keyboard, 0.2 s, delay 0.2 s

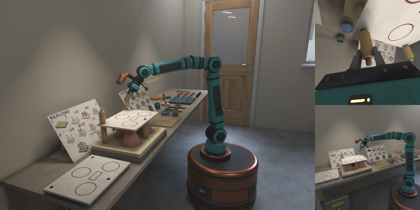R -229 379 1522, -55 81 -19, 33 0 -95, 33. Base. Camera 648, -1 27 96, 100 3 0

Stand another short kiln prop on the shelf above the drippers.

> a1 f6 w1 x33
